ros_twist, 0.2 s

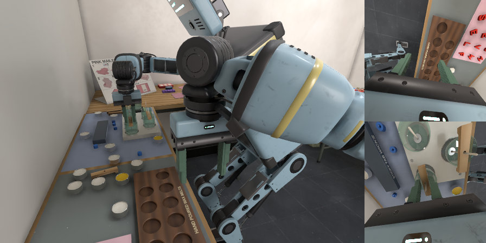R 465 -143 78, 0 0 -100, -100 -1 0, 22. L 344 390 163, 0 0 -100, 100 -1 0, 70. Base. Camera 467 688 408, -25 -88 -40, -96 28 -2

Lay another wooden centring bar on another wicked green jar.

right_twist: {linear: {x: 0.000, y: 0.001, z: 0.007}, angular: {x: 0.00, y: 0.00, z: 0.00}}
right_gripper: {position: 0.030}
left_twist: {linear: {x: 0.000, y: 0.000, z: 0.000}, angular: {x: 0.00, y: 0.00, z: 0.00}}
left_gripper: {position: 0.070}
cmd_vel: {linear: {x: 0.000, y: 0.000}, angular: {z: 0.00}}
